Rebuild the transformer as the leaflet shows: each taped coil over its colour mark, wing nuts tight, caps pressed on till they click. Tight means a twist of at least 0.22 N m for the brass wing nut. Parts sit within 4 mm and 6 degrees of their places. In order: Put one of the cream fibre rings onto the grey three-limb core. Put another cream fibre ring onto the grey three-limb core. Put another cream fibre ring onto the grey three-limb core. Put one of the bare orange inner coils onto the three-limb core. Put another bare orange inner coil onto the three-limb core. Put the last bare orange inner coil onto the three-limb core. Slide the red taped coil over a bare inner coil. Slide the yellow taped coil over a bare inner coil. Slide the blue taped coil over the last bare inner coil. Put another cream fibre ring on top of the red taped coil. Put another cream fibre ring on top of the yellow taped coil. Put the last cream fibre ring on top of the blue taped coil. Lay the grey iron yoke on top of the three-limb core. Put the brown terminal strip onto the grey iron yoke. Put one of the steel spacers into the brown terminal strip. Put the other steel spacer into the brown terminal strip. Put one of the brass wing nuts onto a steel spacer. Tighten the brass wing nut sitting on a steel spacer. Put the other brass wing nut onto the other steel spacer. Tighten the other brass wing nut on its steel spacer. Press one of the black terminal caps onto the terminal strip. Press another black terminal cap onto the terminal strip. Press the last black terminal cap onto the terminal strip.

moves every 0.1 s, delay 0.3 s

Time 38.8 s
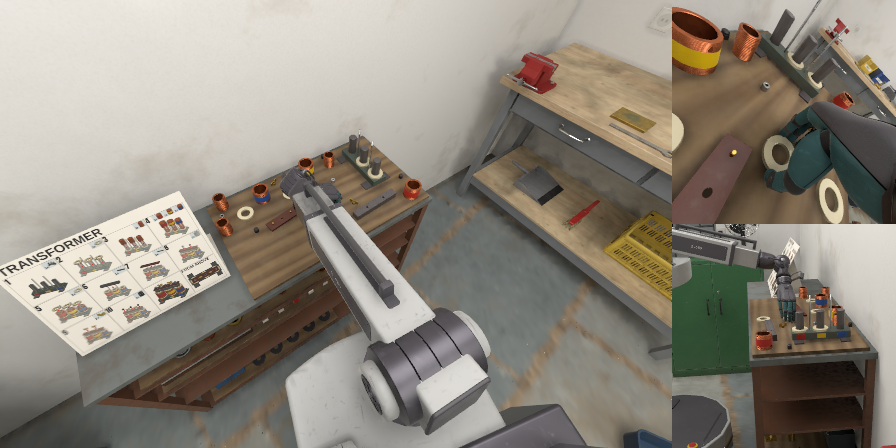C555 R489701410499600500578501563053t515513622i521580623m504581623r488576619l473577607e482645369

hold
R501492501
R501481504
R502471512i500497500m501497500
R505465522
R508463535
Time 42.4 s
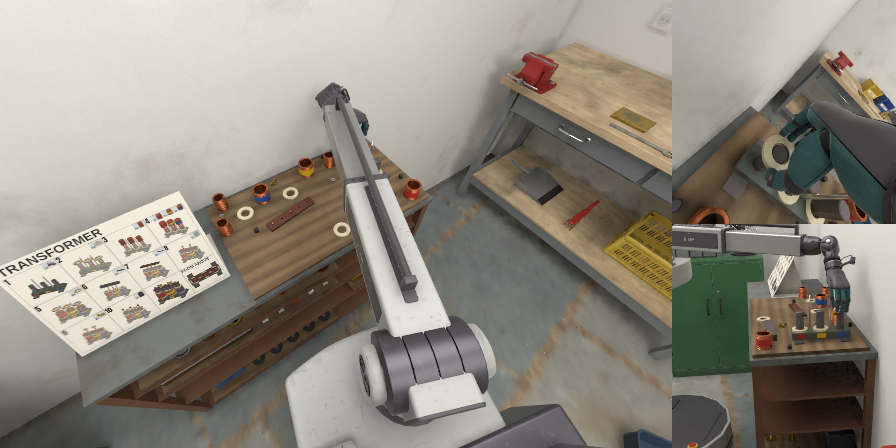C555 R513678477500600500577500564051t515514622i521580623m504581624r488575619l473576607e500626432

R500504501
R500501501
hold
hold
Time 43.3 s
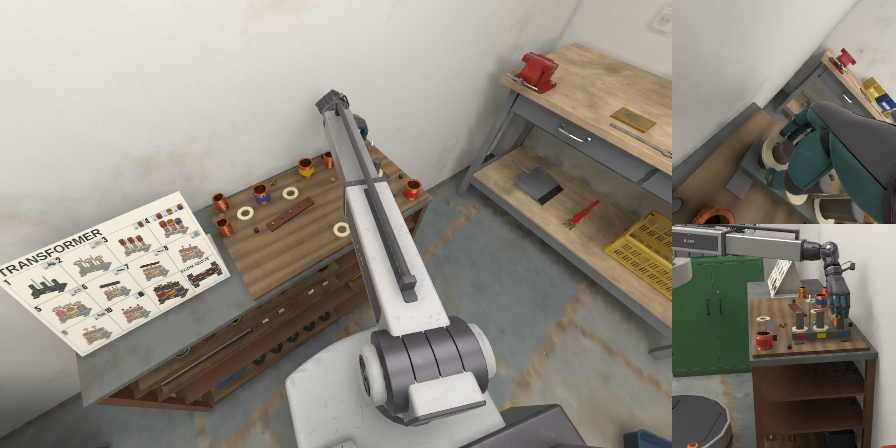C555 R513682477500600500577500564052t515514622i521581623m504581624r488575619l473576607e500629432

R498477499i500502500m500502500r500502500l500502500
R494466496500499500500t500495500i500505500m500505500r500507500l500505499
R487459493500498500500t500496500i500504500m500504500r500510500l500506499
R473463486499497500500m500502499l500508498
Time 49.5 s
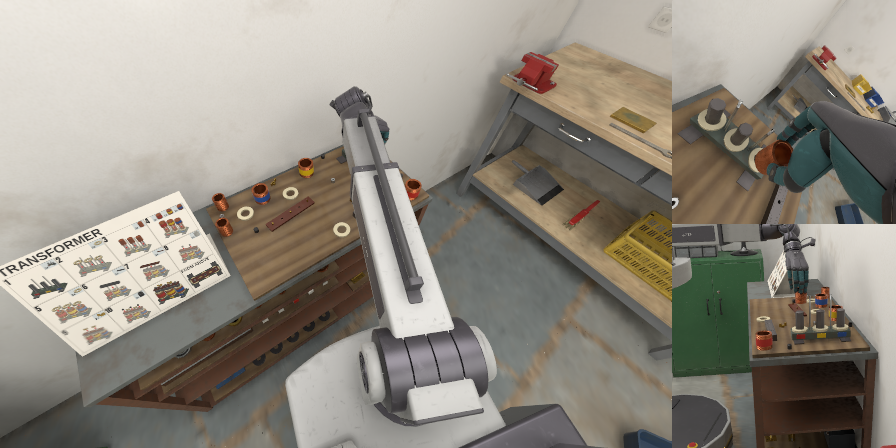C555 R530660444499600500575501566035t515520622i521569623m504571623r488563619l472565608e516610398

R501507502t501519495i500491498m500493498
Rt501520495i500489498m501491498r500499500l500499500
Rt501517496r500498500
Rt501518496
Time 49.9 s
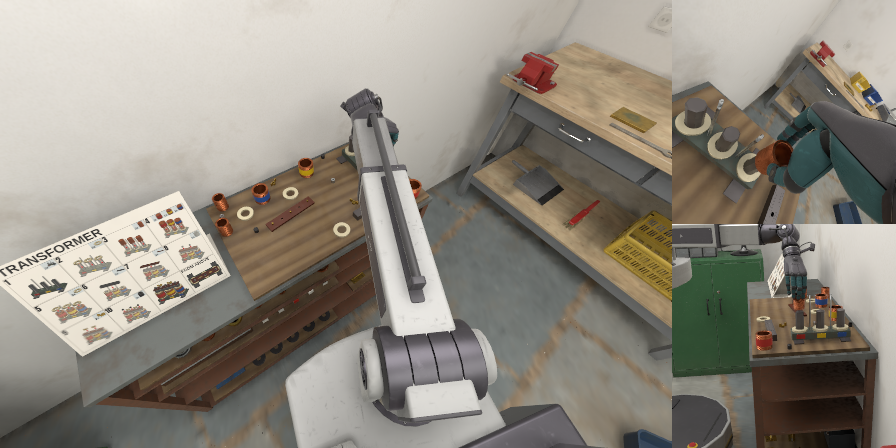C555 R535663445500600500576501565035t515521622i521570623m504571624r488563619l472565608e520613401

Rt501516496r500499500l500499500
hold
Rt501515497i499492499m500492498
Rt501514497m500493498
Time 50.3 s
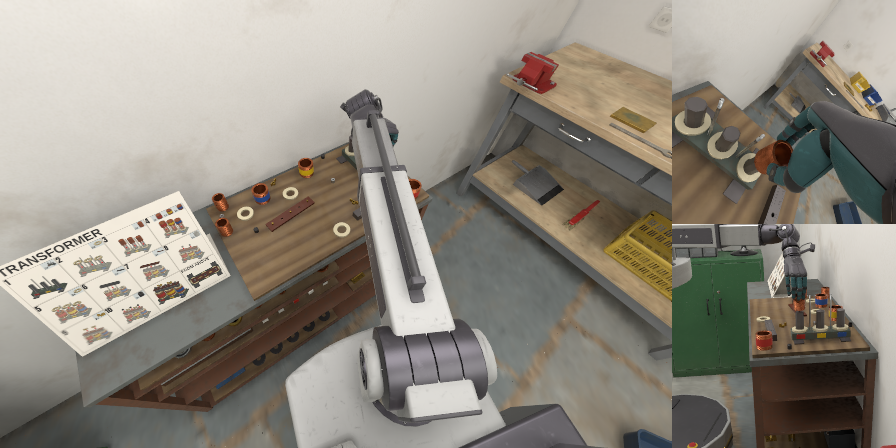C555 R534663445500600500576500565034t515520622i521569623m504571624r488562620l472563608e519613401

Rt501513497
Rt500511498i500493499
R501500500t500509498i500494499
R502503501t500508499
R503506502t500507499m500494498
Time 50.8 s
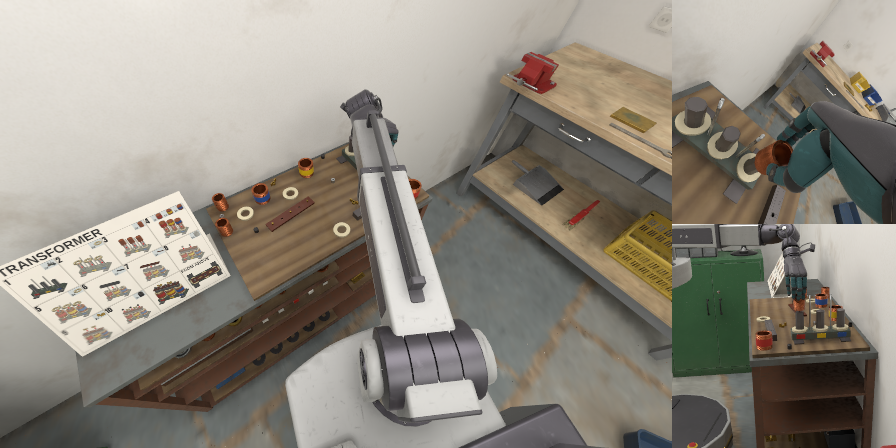C555 R534663445500600500576500565035t516520622i521569623m504571624r488562620l472563608e519613400

R502507502
R501507501t500509498
R500511500t501510498
R500517500t501511498
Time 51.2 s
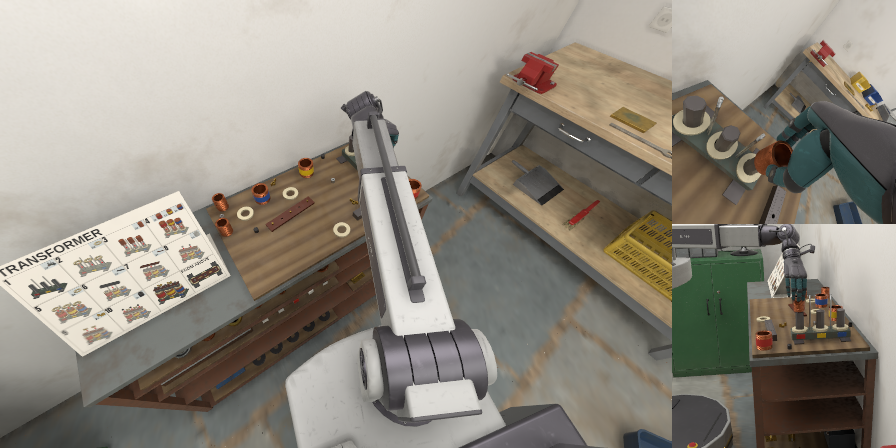C555 R535665446500600500576500565035t515518623i521568623m504570623r488562620l472563608e520615401

R500523501t501512497
R500525501m500494498
R500522500t500511498i499494499
R500516500t499513498
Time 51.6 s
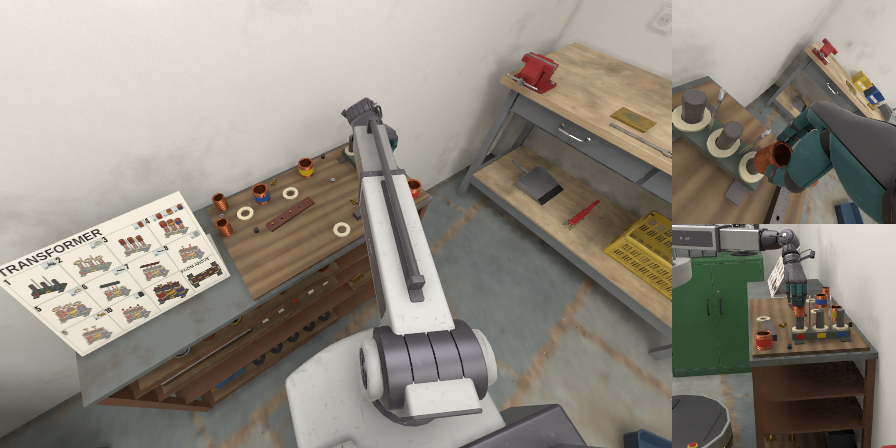C555 R535672446500600500576500565035t516518622i521568623m504569623r488562620l472563608e520621401

R500511500t499514497i499493499
R500507500t498514497
Rt498512498
R501502500t498510498
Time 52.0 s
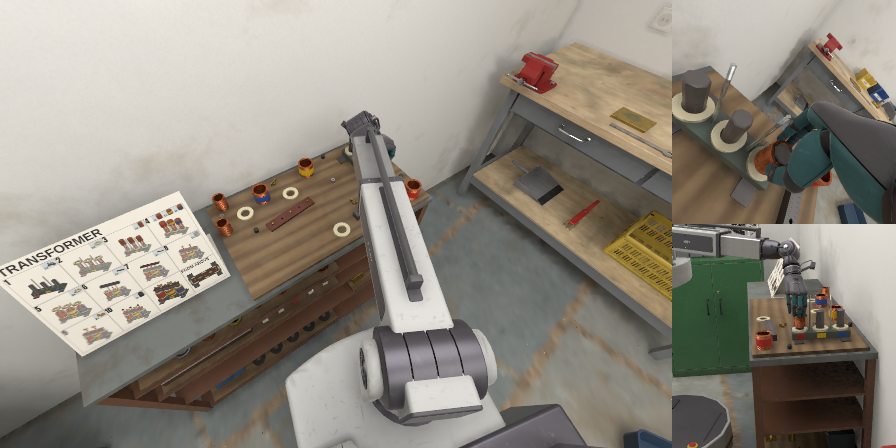C555 R535681446500600500576500564035t517519622i521569623m504570623r488562620l472563608e520628401

R501502500i500494499
Rt498509498
R500500501
hold
hold
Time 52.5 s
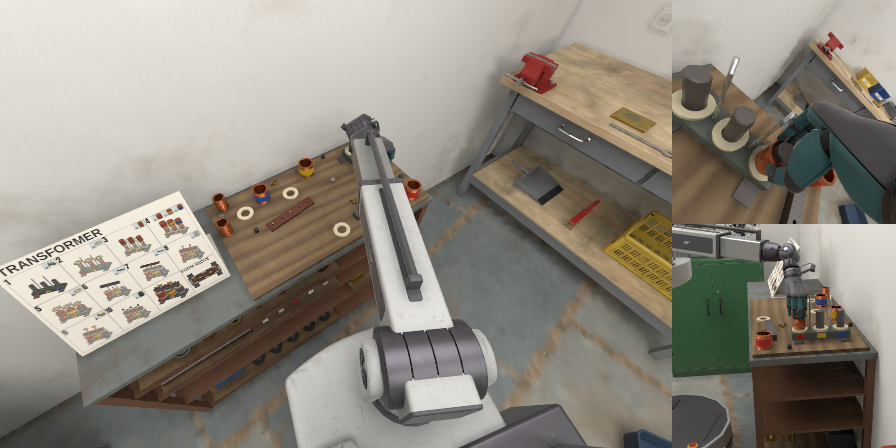C555 R535682446500600500576500564035t516519622i521568623m504569623r488562620l472563608e520629401

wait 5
Rm501495499
Rt500505500i500498500m500498500
R500501499t500499500i500501500m499500500
Rm500501500r500501500l500501500
hold
Rt500499500i500501500m500501500r500502500l500502500
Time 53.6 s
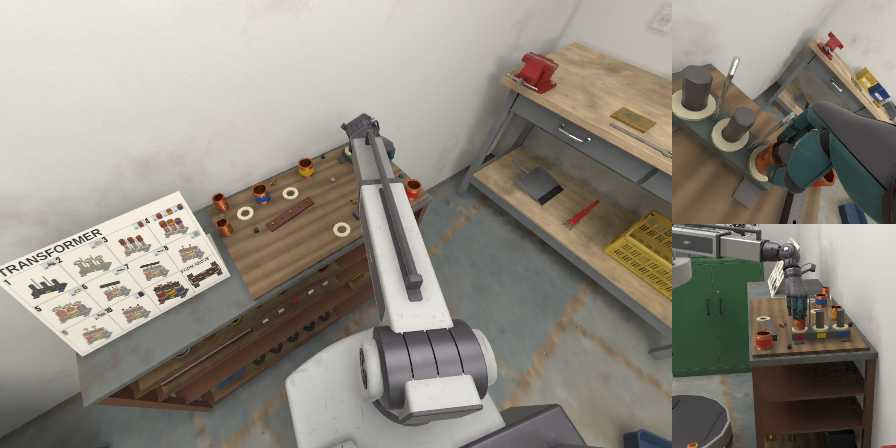C555 R535682446500600500576500564037t516518622i521569624m503570623r488562620l472563608e520629401

Rt500498500m500501500r500503500l500502500
Rt500495500i500506500m500506500r500506500l500506500
Rt500493499i500511499m500509499r500512500l500510500
Ri500511499m500510499r500511500l500513499
Rt499498500r500514500l500515498
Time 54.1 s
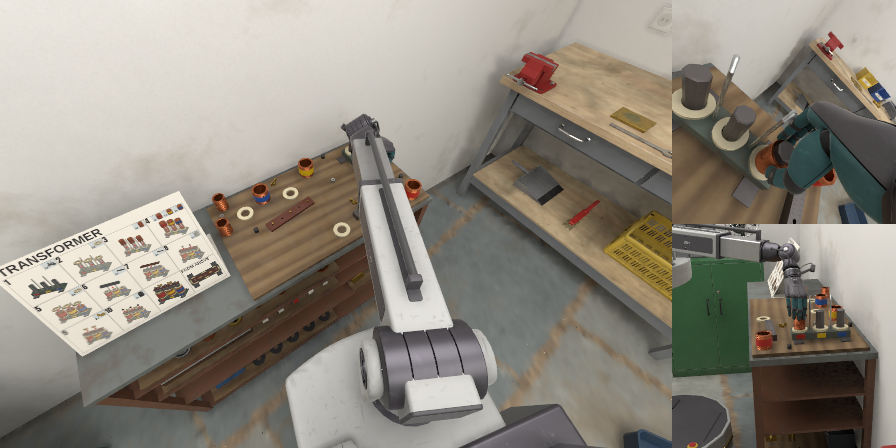C555 R535682446500600500576500565042t515515622i521572623m503573623r488565620l472566608e520629401

Rt499501500i500503500l500510498
Rt500502500
Rm501500500
Rt500501500
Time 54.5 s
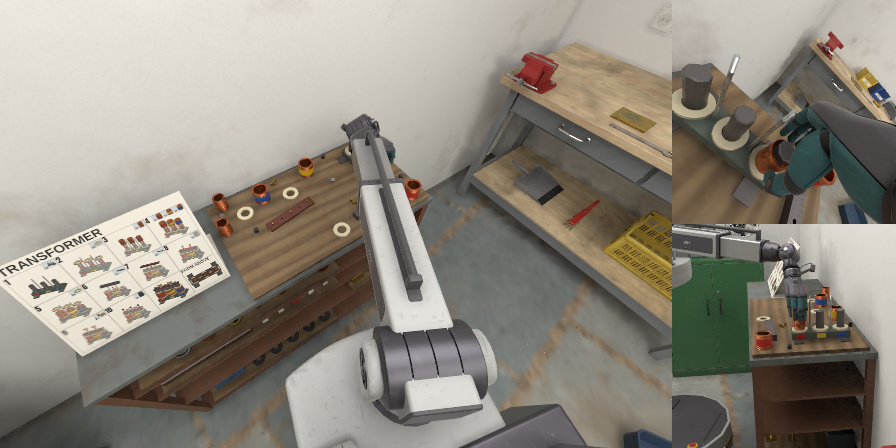C555 R535682446500600500576500565057t515511622i521583623m503583623r488581620l472582606e520629401

R500493500l501499500
R500483500
R497475497500495500500
R491470492500487500500
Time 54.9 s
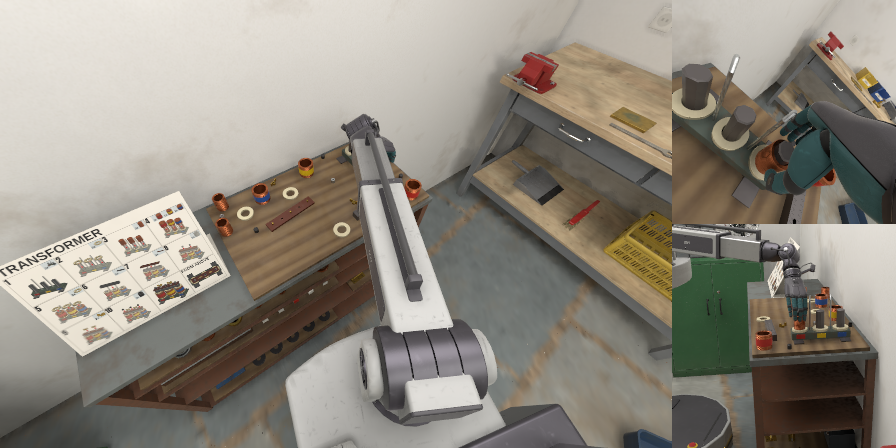C555 R535681446500600500576500564055t515513622i521583623m504583623r488583620l472584606e520628401

R478471482500482500500
R464476471500479500500
R455482466500479500500
R451488465500482500500
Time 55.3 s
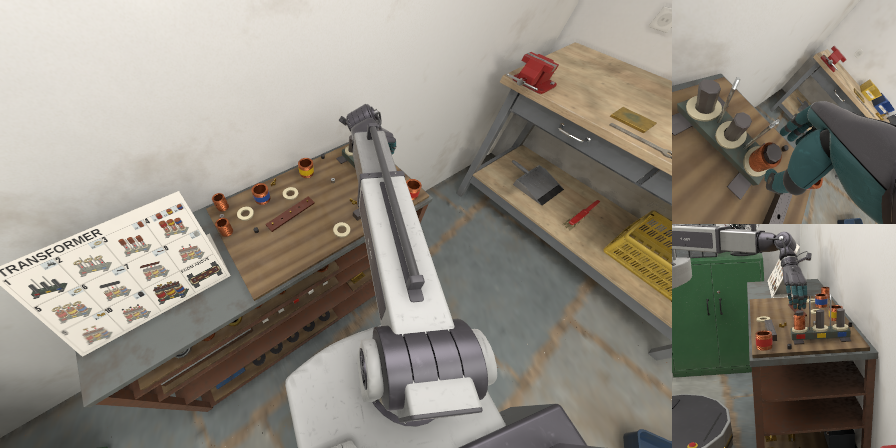C555 R530669441500600500564500576055t515513622i521583623m504583623r488583620l473583606e519618394

R449492466500484501500
R448494467500485501500
R447496469499486501500
R446497470499487501500
